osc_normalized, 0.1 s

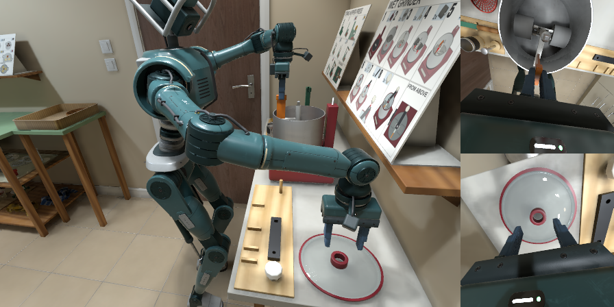R 507 -472 81, 0 -1 -100, -99 12 0, 61. L 407 2 321, -2 0 -100, -16 -99 0, 11. Base. Camera 306 -905 551, -11 88 -45, 99 8 -7

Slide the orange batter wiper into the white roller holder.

[0.000, 0.000, 0.000, 0.000, 0.000, 0.000, -0.10, -0.003, -0.006, -0.095, 0.002, -0.002, 0.027, 1.00, 0.000, 0.000, 0.000]
